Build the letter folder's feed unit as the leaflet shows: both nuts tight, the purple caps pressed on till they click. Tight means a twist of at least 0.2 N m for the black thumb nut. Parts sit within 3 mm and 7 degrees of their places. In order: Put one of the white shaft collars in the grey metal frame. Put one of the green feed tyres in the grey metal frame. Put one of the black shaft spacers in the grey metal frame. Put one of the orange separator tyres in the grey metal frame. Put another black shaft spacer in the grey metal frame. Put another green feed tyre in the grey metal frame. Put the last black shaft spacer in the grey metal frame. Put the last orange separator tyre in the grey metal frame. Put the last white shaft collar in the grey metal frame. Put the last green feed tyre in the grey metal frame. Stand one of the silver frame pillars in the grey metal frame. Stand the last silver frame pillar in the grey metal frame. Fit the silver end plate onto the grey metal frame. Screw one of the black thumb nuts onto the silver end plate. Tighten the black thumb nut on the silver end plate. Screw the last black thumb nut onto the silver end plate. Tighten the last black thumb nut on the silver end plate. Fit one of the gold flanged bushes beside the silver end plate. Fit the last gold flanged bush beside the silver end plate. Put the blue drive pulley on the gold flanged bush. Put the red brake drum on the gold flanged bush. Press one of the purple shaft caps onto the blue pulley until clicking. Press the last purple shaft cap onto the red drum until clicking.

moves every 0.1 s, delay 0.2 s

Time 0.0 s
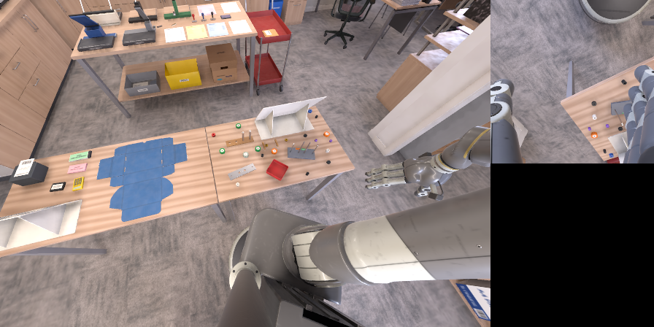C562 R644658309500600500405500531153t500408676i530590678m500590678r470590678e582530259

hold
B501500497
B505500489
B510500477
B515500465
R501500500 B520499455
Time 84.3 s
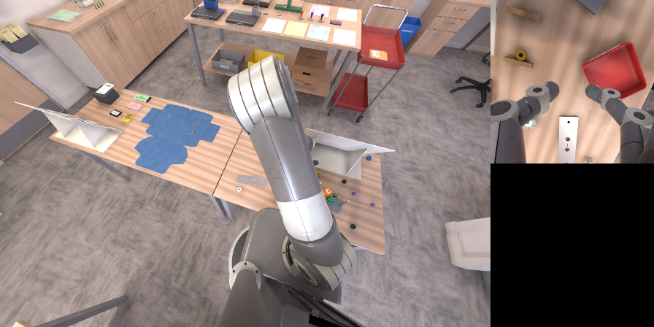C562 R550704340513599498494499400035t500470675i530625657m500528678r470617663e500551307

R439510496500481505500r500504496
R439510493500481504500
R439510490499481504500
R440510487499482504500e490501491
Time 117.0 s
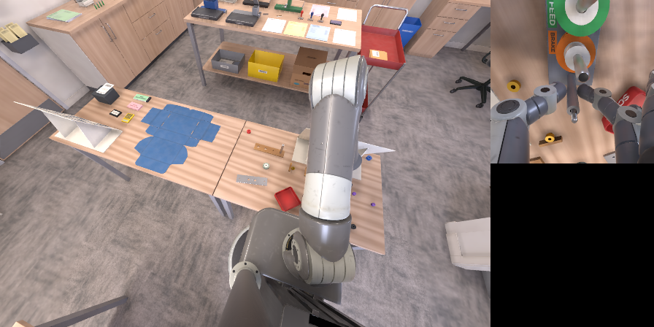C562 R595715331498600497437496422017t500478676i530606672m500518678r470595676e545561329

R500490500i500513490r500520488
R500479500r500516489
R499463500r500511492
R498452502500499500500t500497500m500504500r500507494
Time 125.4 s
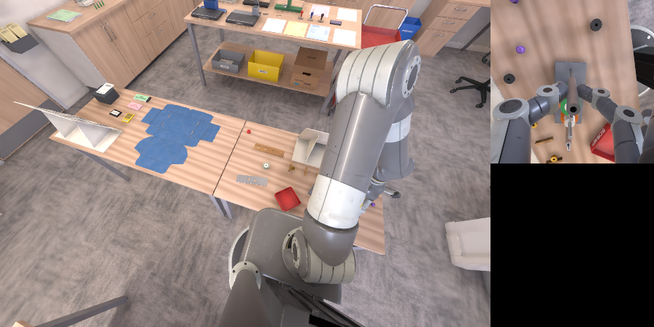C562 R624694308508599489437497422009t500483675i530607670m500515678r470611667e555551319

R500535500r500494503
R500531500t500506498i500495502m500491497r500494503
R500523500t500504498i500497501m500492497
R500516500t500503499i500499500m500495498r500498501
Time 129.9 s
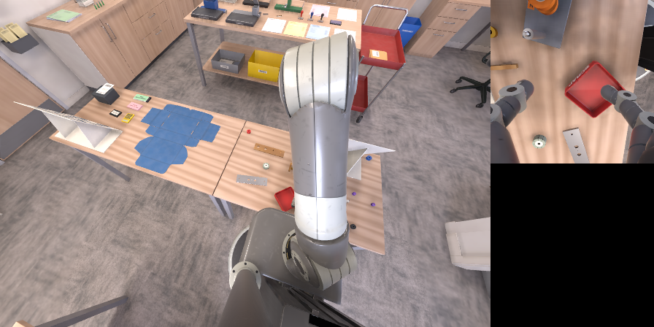C562 R566700327506600495460498408085t500437676i530624657m500545676r470625657e520544309

R444517518501492503500t500510500m500496493
R444517518501492502500t500509498m500498496
R444516519502493502500t500512491
R443516519502493503500t500512486
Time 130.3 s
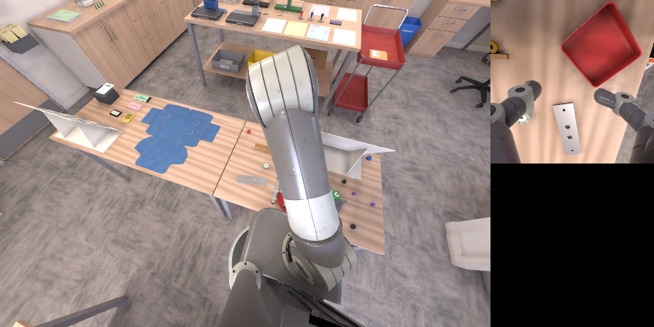C562 R541708335504600497470498404065t500448676i530624657m500537665r470625657e507550309

R444516518501493503500t500509495i500500501m500496499r500499501
R448515517501493503500t500508502i500495504m500487496r500495504
R454514516501493502500t500499501i500501500m500501500r500501500
R467510512501495502500t500501495i500501499m500503501
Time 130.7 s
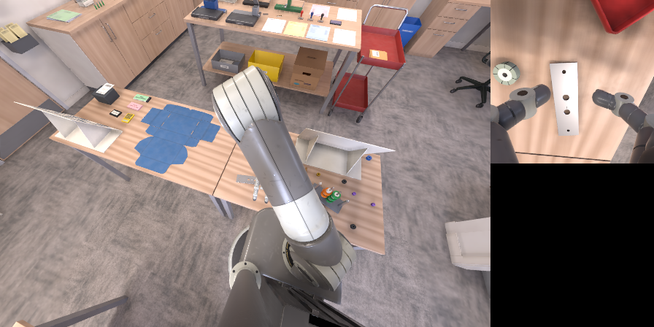C562 R514716344501600499482499402044t500462668i530622659m500529661r470622659e494557308

R479506507501497502500t500498494m500507502
R490502504501499501500i500501499
R497500502t500498498m500502500
Rt500499499
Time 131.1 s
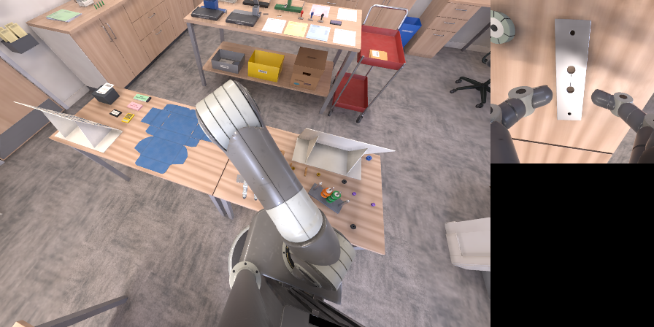C562 R506719346500600500486500401051t500462662i530624657m500536663r470624657e488561307

hold
hold
hold
R500511500500499500500
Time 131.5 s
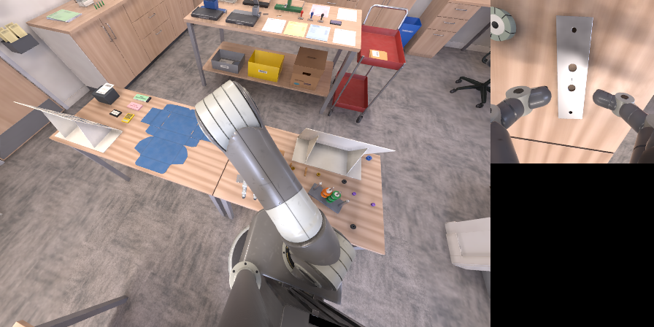C562 R506719346500600500486500401052t500461661i530624657m500537663r470625657e488561307

R500522500
R500522500e506514517
R500516500
R501510499
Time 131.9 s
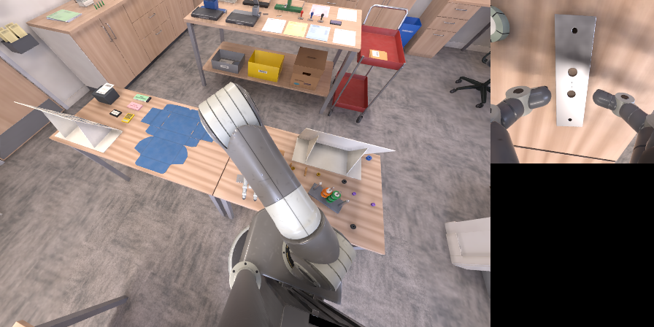C562 R506726346500600499486499401052t500461661i530625657m500537663r470625657e490565312

R500506499
R500503500
hold
hold
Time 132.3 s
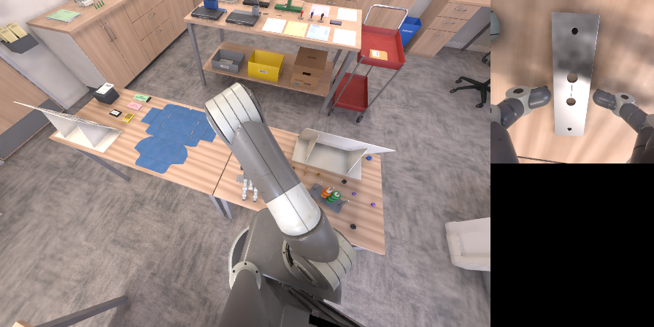C562 R506729346500600500487500401052t500461661i530625657m500537663r470625657e491567315

hold
R500501500
R500503500
R500504500
R500504500
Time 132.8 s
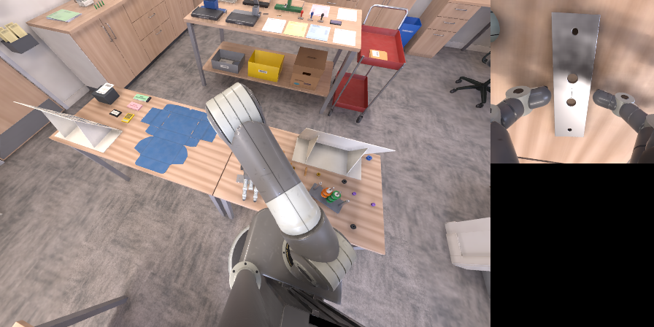C562 R506729346500600500487500401052t500461661i530625657m500537663r470625657e491568315

R500503500
R500503500
R500503500
R500500500
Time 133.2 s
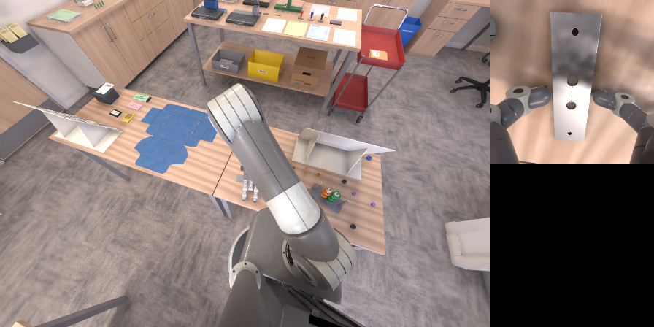C562 R506731346500600500487500401052t500461661i530625657m500537663r470625657e491569316

hold
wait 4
Rm500499499
Rt500510497m500490497
Rt500504499i500499501m500494499r500499501
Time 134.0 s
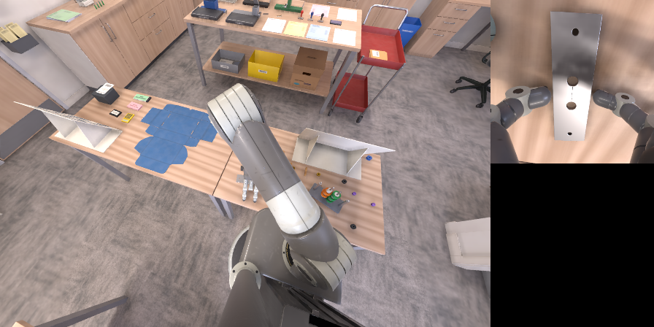C562 R506731346500600500487500401051t500461661i530625657m500536662r470625657e491569316

Rt500510496i500495505m500485495r500494505
Ri500493506r500493506
Rt500506497i500493506m500490495r500492506
Rt500507497i500495504m500490495r500492506
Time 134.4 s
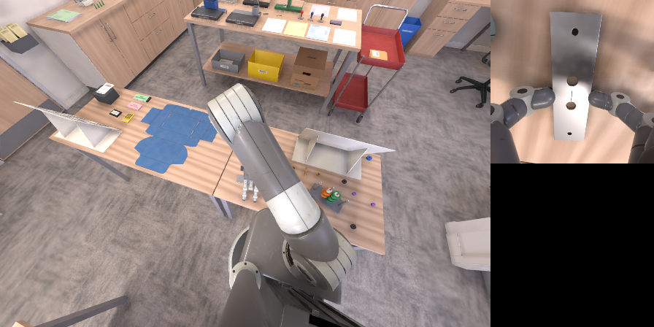C562 R506731346500600500487500401041t500466659i530621660m500530661r470620661e491569316

Rt500508496i500494504m500489494r500493505
Rt500512496m500485494r500494504
R500499500i500495503m500484494r500494504
R500492501t500513495i500494504
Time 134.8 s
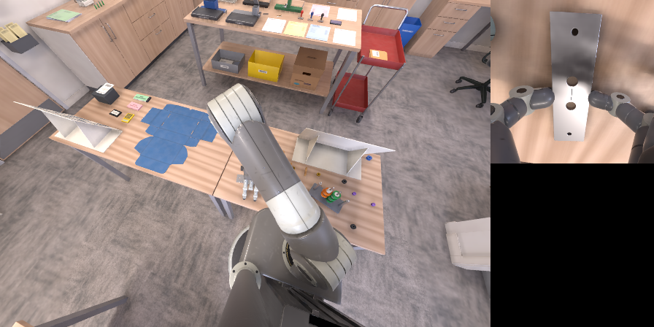C562 R506731346500600499487499401041t500466659i530614665m500530660r470613666e491569316

R500485501i500494504m500482492r500495504
R500483500
R501485499t500513495i500496502m500480491r500497502
R500491500
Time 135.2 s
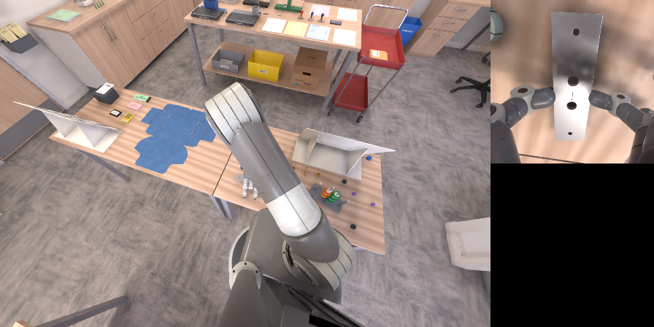C562 R506725347500600500487500401041t500467659i530608669m500531661r470608670e490565313

R500497500t500514494i500497502m500478490
Rr500498501
Rt500515493i500498501m500477489r500497501
R501499500i500497501m500476489r500497501
R505497498
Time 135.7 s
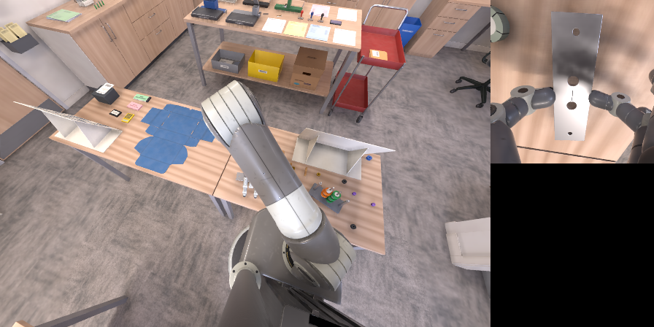C562 R506724347500600500487500401041t500467659i530604672m500531661r470604672e490564311

R512495497500501500500t500516492i500498501m500475487r500498501
R521491494500503500500
R529488492500505500500t500517492i500498502m500473487r500497502
R537484490500506500500
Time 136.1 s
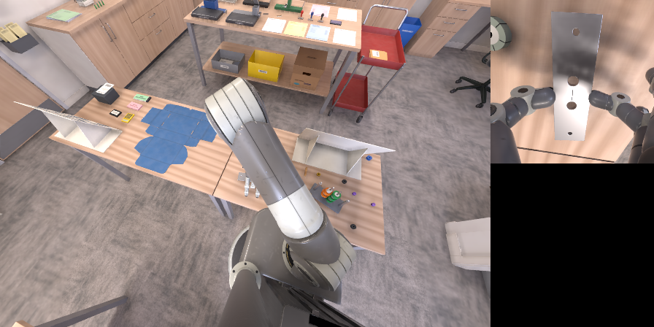C562 R511721345500600500485500401041t500467659i530601673m500531661r470601673e493561311

R542482489500506500500t500518491i500497502m500472485r500497502
R545481488499507500500
R546482488499507500500t500519490i500498501m500471484r500497501
R545482488500507500500t500520490i500497501r500497501
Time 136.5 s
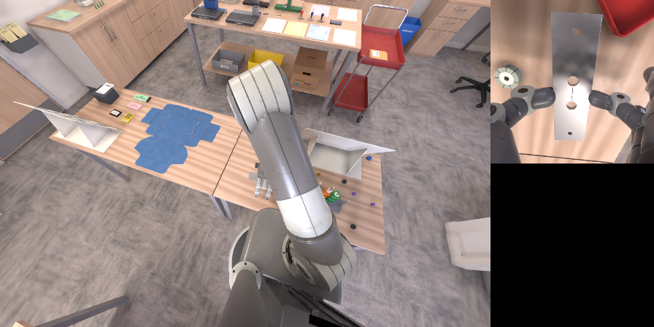C562 R529714341500600500475500403041t500467659i530599675m500531661r470598675e505553312

R545481488500507500500
R545481488499507500500
R545482488499507499500
R545482488499507499500i500499500r500499501
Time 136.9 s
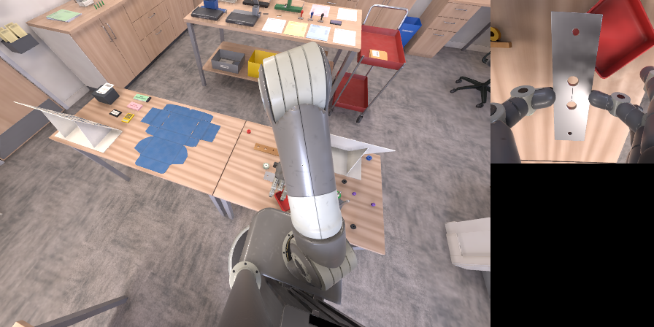C562 R551705335499600500464499407041t500467659i530596676m500531661r470596676e518546310

R545482488500507500500
R545482488500507500500
R546482488499507499500
R546484488499506499500
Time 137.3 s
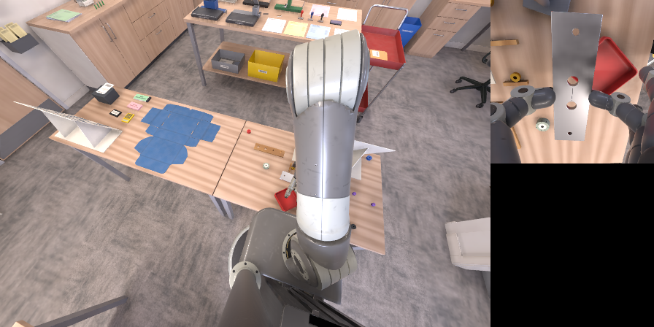C562 R569697330499600500455500411041t500467659i530595676m500531661r470595676e528541308

R546486488500507500500
R548488488500507500500
R548491488499507500500
R546496488499507499500e527506509
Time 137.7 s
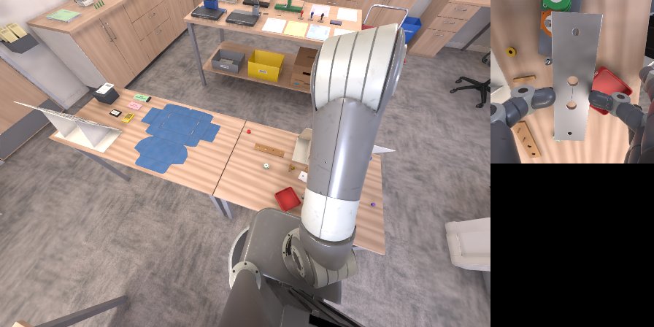C562 R592691324499600500445499417041t500467659i530595676m500531661r470595677e537540308

R543503489500507499500e529508510
R531509491500505500500
R517511495500503500500
R507507499
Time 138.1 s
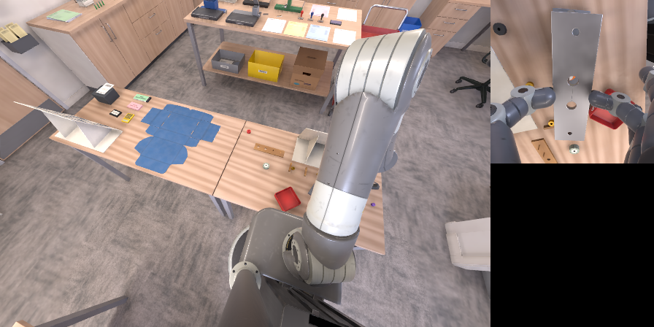C562 R608693319498600499438498422041t500467659i530595676m500531661r470595677e549544313

hold
hold
hold
R499501500500500499500
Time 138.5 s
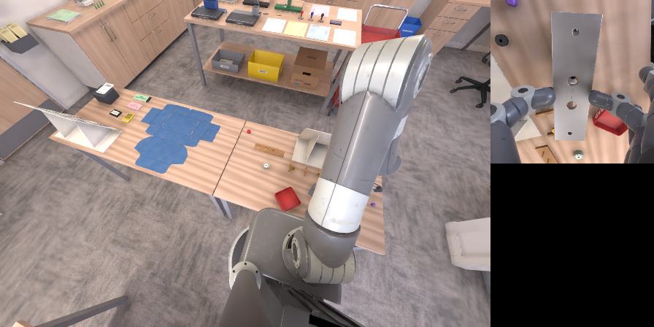C562 R610694319499600499437499422041t500467659i530595676m500531661r470595677e552546314

R499503499
R499504499
R500505500
R500505501
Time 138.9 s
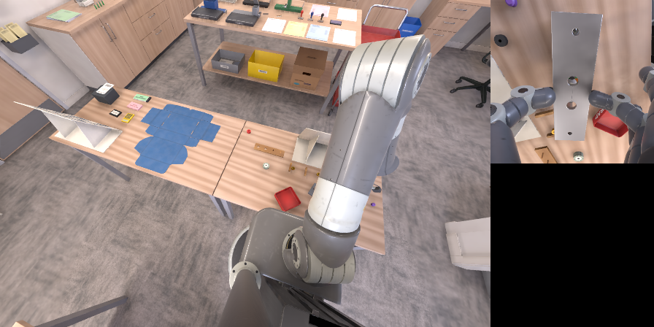C562 R609695319499600499437499422041t500467659i530595676m500531661r470595677e552546314

R500505500
R500505500
R500505500
R500505500
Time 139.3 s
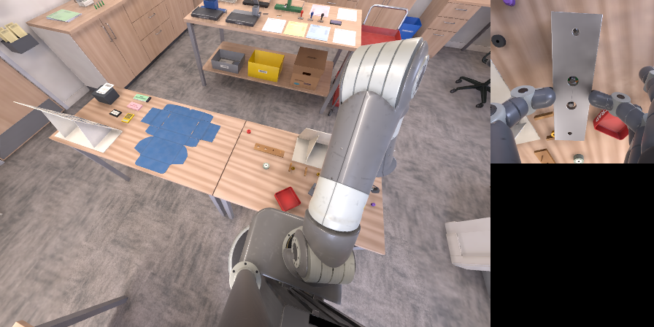C562 R609698319499600499437499422041t500467659i530595676m500531661r470595677e553548316

R500505500
R500504500
R500504500
R500505499
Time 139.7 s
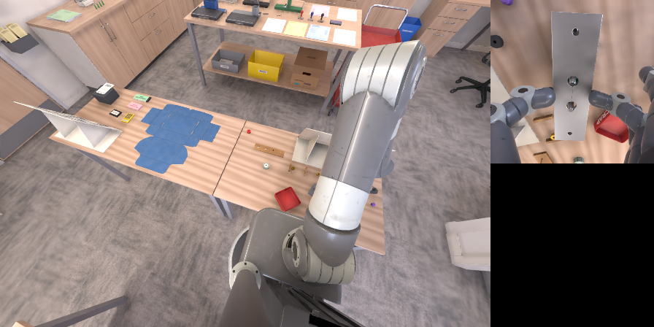C562 R609700319499600499437499422041t500467659i530595676m500531661r470595677e554549317

R500505499
R500505500
R500505500
R500505500
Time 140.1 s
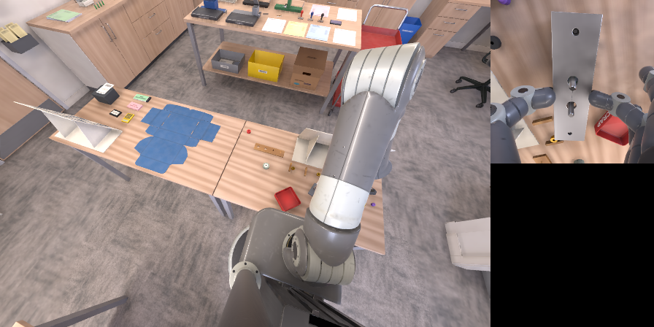C562 R609703319499600499437499422041t500467659i530595676m500531661r470595677e556551318

R500505500t500519490m500471485
R500499500
R500499500
hold
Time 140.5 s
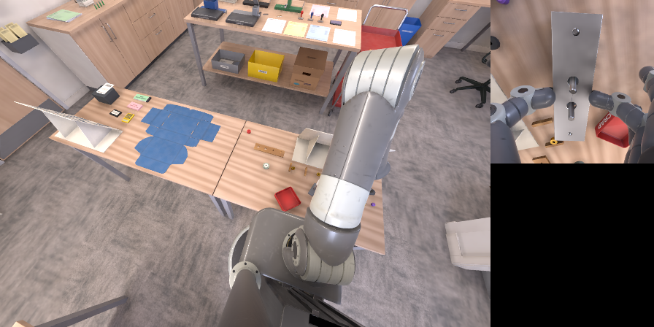C562 R609703319500600499437499422041t500467659i530595676m500531661r470595677e557551319

hold
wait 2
R499501499
hold
R500501499
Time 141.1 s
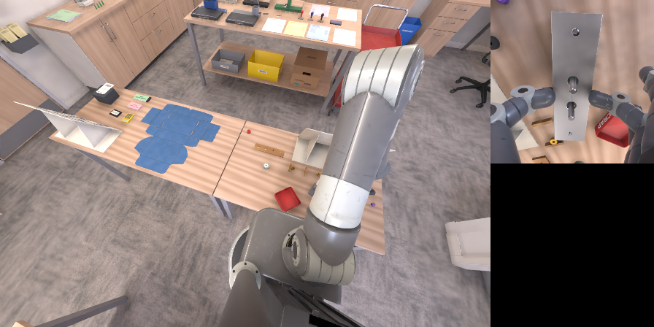C562 R609703319500600499437499422041t500467659i530595676m500531661r470595677e557551319

hold
hold
R500500500
hold
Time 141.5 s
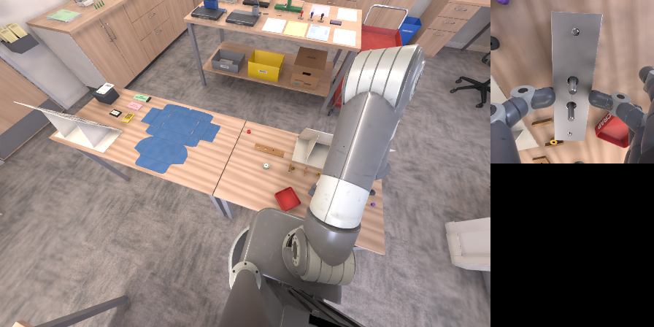C562 R609704319500600499437499422041t500467659i530595676m500531661r470595677e557551319

hold
R500501500
R500502500
R500502500
R500501500
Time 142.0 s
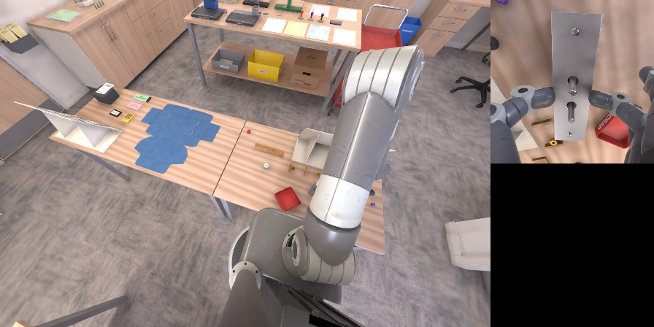C562 R609704319499600499437499422041t500467659i530595676m500531661r470595677e557552319

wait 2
R500500500t500510496m500485494
Rt500499500m500499500
R500499500t500498500m500501500
Rt500497500m500503500
Rt500496500m500505500
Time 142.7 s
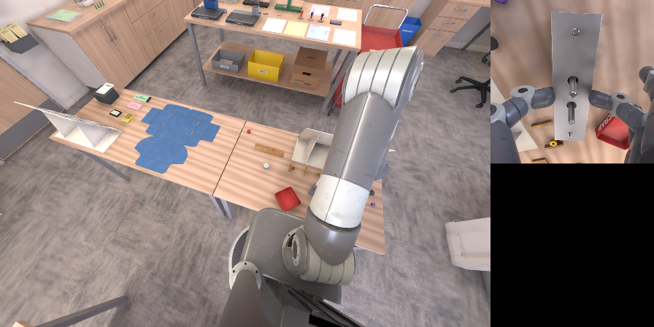C562 R609705319500600499437499422041t500466659i530595676m500531661r470595677e557552319

Rt500493503i500511495m500508505r500511494
Rt500494505i500517491m500506505r500517491
Rt500496504i500517490m500503504r500517490
Ri500516489r500516489
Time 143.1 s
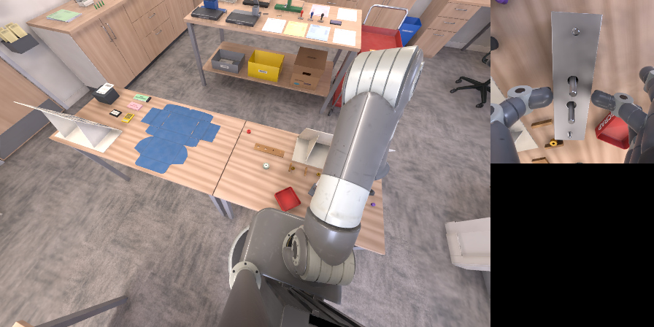C562 R609705319500600499437499422055t500460662i530604672m500539665r470604672e557552319

Ri500513490r500512491
Ri500510492r500510492
hold
Rr500503497
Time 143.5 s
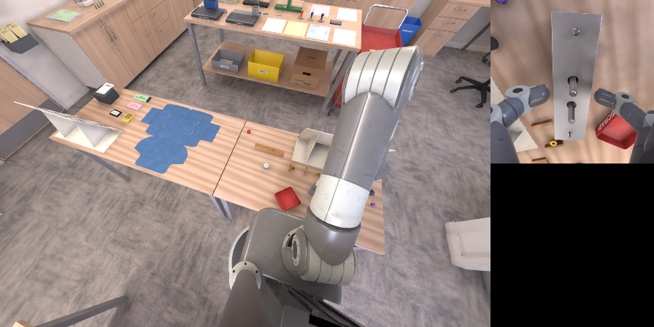C562 R609705319499600499437499422057t500459665i530620661m500539666r470620661e557552319

hold
Ri500501499
R500495500r500504497
R500486500
R504478493r500502498
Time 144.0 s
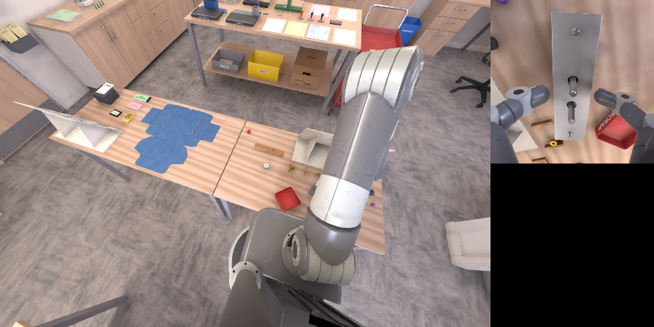C562 R609704319500600499437499422057t500459664i530624657m500539666r470623659e557551319

R513473481
R521480469t500505494m500495494
R527498461
R529515458499500501500m500496495
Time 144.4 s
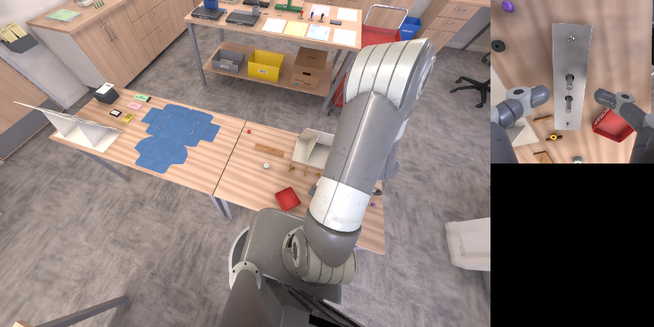C562 R615694312500600500437500422054t500460663i530624657m500537665r470625657e557545312

R529525459t500502498m500496498
R526532462m500495500
R522538466t500501500m500496500
R519539471t500502501
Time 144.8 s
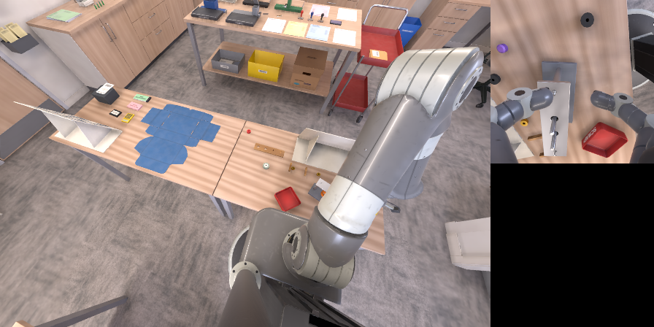C562 R626702296498600499438498422044t500464657i530625657m500532660r470625657e578551311

R517536475499500500500t500503501
R513529480t500504501
R509519487t500503500i500499501m500497499r500499501
R505510492t500501500i500501500m500499500r500500499
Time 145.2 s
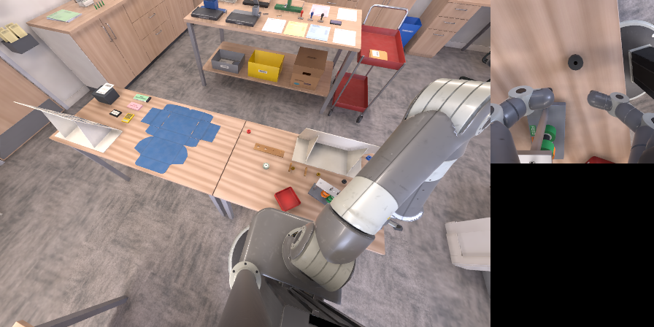C562 R634719283498600498438497422039t500467658i530625657m500529660r470625657e597563309

R502504497t500501500r500500499
Rm500501500r500501499
Ri500499501m500501500
hold
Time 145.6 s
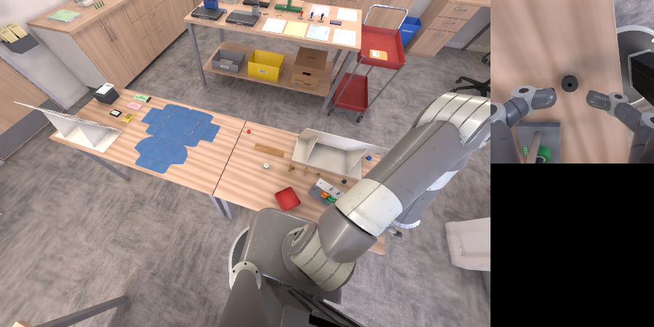C562 R636723281498600498438497422036t500469658i530625656m500528660r470624656e601566307

R500505500
R500514500
R500518500e514512496
R500517500
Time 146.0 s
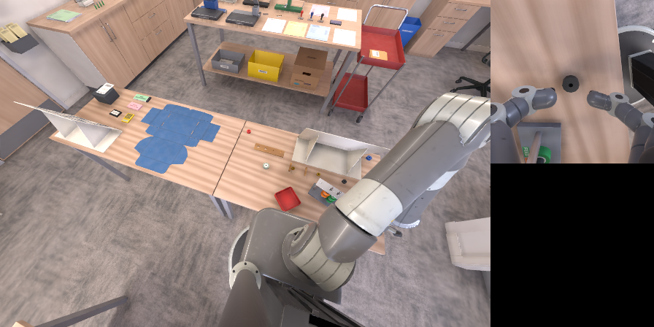C562 R636726281498600498437497422037t500469658i530625657m500529660r470625656e603568307

R500512500t500505500m500495500
R500507499
R500503500t500505500m500495500
Rt500503500m500495500
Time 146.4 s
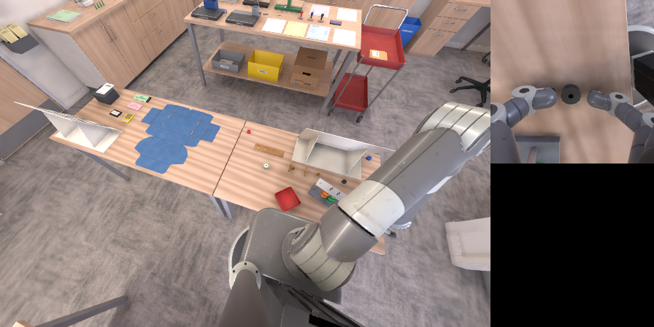C562 R636732280498600498438497422032t500471658i530625657m500526660r470625656e607572306

Rt500503500m500495500
Rt500503500
Rt500499500m500499500
R500498500t500505497i500497503m500489495r500496504
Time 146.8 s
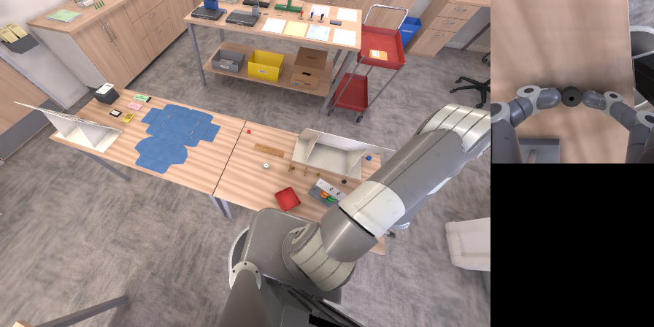C562 R636732280498600498438498422024t500474658i530625657m500521660r470625656e607572306

R500492500t500511493i500493506m500480488r500493506
R500484500t500515491i500493506m500476485r500493506
R500475500t500513493i500492506m500480488r500492506
R499466503500497500500t500514494i500492506m500480490r500492506
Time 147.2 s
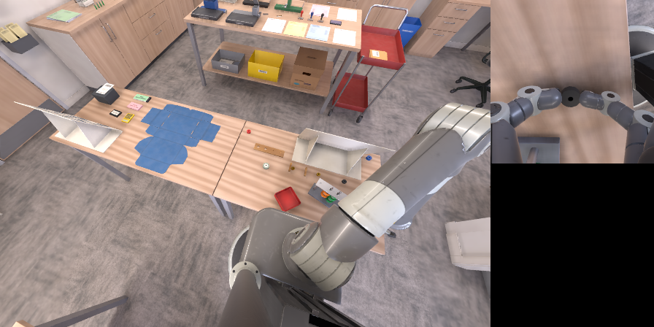C562 R636728280498600498437498422018t500476656i530619662m500518658r470619662e604569306

R497459508500492500500t500513495i500492506m500481491r500492506
R494454513499485500500t500512495i500492505m500482491r500492505
R491450518499478500500t500510496i500493505m500483492r500492505
R489453524500473501500t500509497i500494503m500484493r500492505
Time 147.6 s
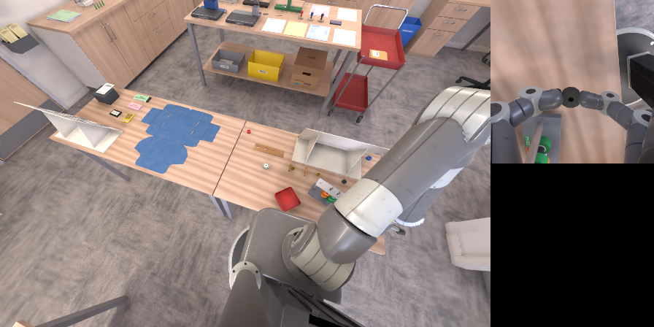C562 R634711284499600498448498415018t500477657i530609669m500518659r470610669e591556306

R488461527499469501500t500508497i500496503m500486494r500492505
R487474530499466501500t500507497i500499501m500487494
R485488533499463501500t500506497i500498501m500489495
R487502532499463500500t500505498i500503498m500490496
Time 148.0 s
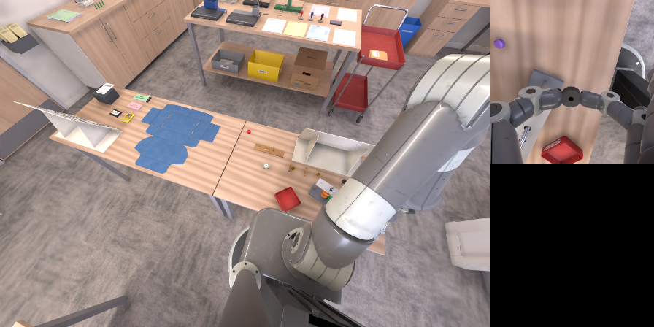C562 R629693295500600498491498400019t500476657i530605672m500518660r470600674e574543303

R489513528500468500500i500503498m500491496
R492518519500479501500t500505498i500500499
R496518508500491501500i500499500
R499513501501498500500t500504498i500497501m500492496
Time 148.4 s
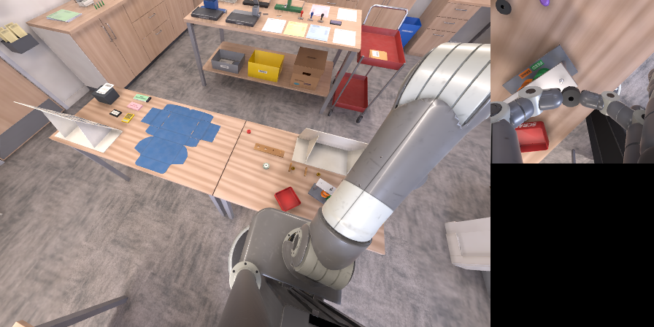C562 R625696306501600497535496406020t500476658i530606671m500519660r470599675e573544305

R500505499i500495503
Ri500494503
Rt500505498
hold
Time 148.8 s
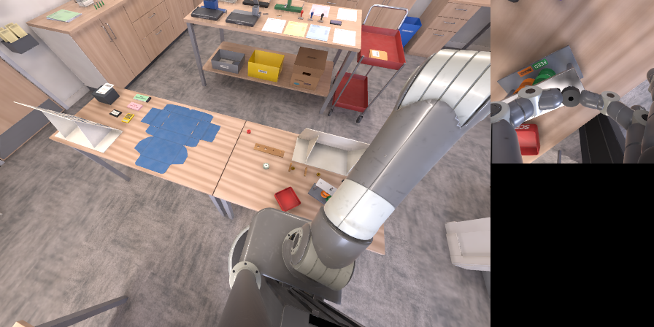C562 R624701307501600497539497408020t500476657i530601674m500519660r470599675e575545305

R501501500i500497501m500491495
R502503500
R502505501
R501505501t500506498i500499500
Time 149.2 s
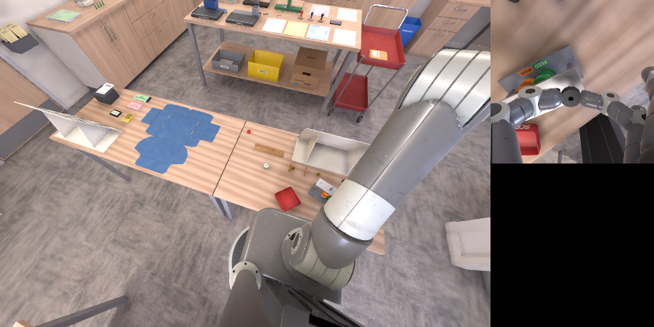C562 R624701307501600497539497408020t500476658i530596676m500518660r470599675e576546306

R500505500m500490495
R500505499
R500500500t500507497m500489495
Rt500508496m500487494
